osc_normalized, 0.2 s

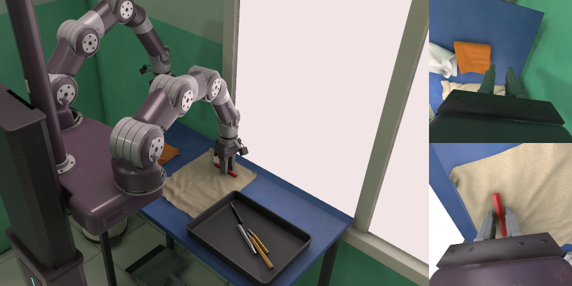R 532 -65 17, 0 -1 -100, -100 0 0, 25. L 515 245 163, 8 1 -100, 100 1 8, 25. Base. Camera -444 -913 1041, 60 56 -58, 69 -72 1

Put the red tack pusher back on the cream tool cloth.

[0.000, 0.000, 0.000, 0.000, 0.000, 0.000, 0.36, 0.000, 0.000, 0.000, 0.000, 0.000, 0.000, 0.47, 0.000, 0.000, 0.000]
